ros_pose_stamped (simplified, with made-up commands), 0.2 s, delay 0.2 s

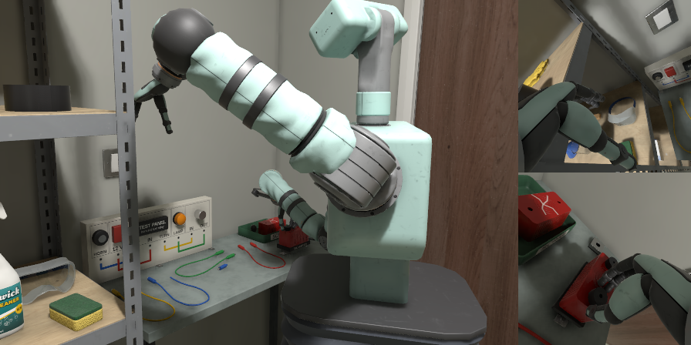R 250 -579 98, 0 0 -100, -58 -82 0, 31, tips 12 17 104, 18 61 105, 3 61 105. L 489 -22 479, 0 0 -100, -100 0 0, 81, tips 13 10 103, 18 -89 104, 3 -90 105. Base. Camera 36 862 564, 21 -96 -18, -98 -22 2
right_pose: {position: {x: 0.2501, y: -0.5790, z: 0.0981}, orientation: {x: -0.953, y: 0.302, z: 0.000, w: 0.001}}
right_gripper: {position: 0.0315}
right_thumb: {thumb_x: 0.0116, thumb_y: 0.0170, thumb_z: 0.1044}
right_index: {index_x: 0.0180, index_y: 0.0613, index_z: 0.1051}
right_middle: {middle_x: 0.0032, middle_y: 0.0608, middle_z: 0.1052}
left_pose: {position: {x: 0.4885, y: -0.0223, z: 0.4785}, orientation: {x: -0.707, y: 0.707, z: 0.000, w: 0.000}}
left_gripper: {position: 0.0806}
left_thumb: {thumb_x: 0.0127, thumb_y: 0.0103, thumb_z: 0.1033}
left_index: {index_x: 0.0178, index_y: -0.0890, index_z: 0.1043}
left_middle: {middle_x: 0.0034, middle_y: -0.0895, middle_z: 0.1052}
base: {forward: 0.0000, left: 0.0000, turn_left: 0.000}

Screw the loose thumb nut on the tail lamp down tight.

right_pose: {position: {x: 0.2501, y: -0.5783, z: 0.0983}, orientation: {x: -0.998, y: -0.056, z: -0.003, w: -0.002}}
right_gripper: {position: 0.0313}
right_thumb: {thumb_x: 0.0120, thumb_y: 0.0171, thumb_z: 0.1045}
right_index: {index_x: 0.0178, index_y: 0.0611, index_z: 0.1051}
right_middle: {middle_x: 0.0032, middle_y: 0.0610, middle_z: 0.1053}
left_pose: {position: {x: 0.4874, y: -0.0222, z: 0.4790}, orientation: {x: -0.707, y: 0.707, z: 0.000, w: 0.000}}
base: {forward: 0.0001, left: -0.0001, turn_left: 0.000}
